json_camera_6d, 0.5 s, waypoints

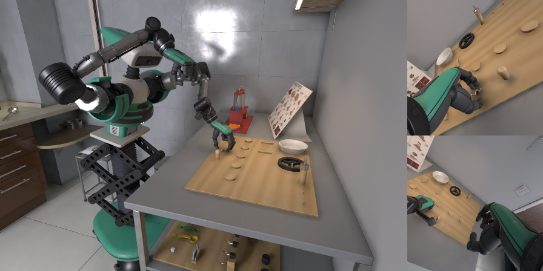R -59 -173 812, 5 94 33, 95 5 -30, 17, tips 17 24 106, 17 70 108, 6 43 74, -10 40 66, -21 39 59. L 89 60 1058, 0 94 35, -94 -11 32, 32, tips 15 -23 124, 23 -70 125, 6 -70 125, -10 -40 66, -21 -39 59. Base. Camera 447, 0 -94 -35
{"right": {"position": [-0.059, -0.173, 0.812], "rotation": [0.300, -0.330, 0.895, 0.953, 0.053, -0.299], "gripper": 0.017, "thumb": [0.017, 0.024, 0.106], "index": [0.017, 0.070, 0.108], "middle": [0.006, 0.043, 0.074], "ring": [-0.010, 0.040, 0.066], "little": [-0.021, 0.039, 0.059]}, "left": {"position": [0.089, 0.060, 1.058], "rotation": [-0.336, 0.328, -0.883, -0.942, -0.113, 0.317], "gripper": 0.032, "thumb": [0.015, -0.023, 0.124], "index": [0.023, -0.070, 0.125], "middle": [0.006, -0.070, 0.125], "ring": [-0.010, -0.040, 0.066], "little": [-0.021, -0.039, 0.059]}, "base": [0.000, 0.000, 0.000]}

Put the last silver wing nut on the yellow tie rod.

{"right": {"position": [-0.058, -0.173, 0.812], "rotation": [0.299, -0.330, 0.895, 0.953, 0.053, -0.299], "gripper": 0.017, "thumb": [0.017, 0.024, 0.106], "index": [0.017, 0.069, 0.108], "middle": [0.006, 0.043, 0.074], "ring": [-0.010, 0.040, 0.066], "little": [-0.021, 0.039, 0.059]}, "left": {"position": [0.089, 0.060, 1.058], "rotation": [-0.337, 0.326, -0.883, -0.941, -0.112, 0.318], "gripper": 0.014, "thumb": [0.015, -0.034, 0.124], "index": [0.023, -0.061, 0.125], "middle": [0.006, -0.060, 0.125], "ring": [-0.010, -0.040, 0.065], "little": [-0.021, -0.039, 0.059]}, "base": [0.000, 0.000, 0.000]}
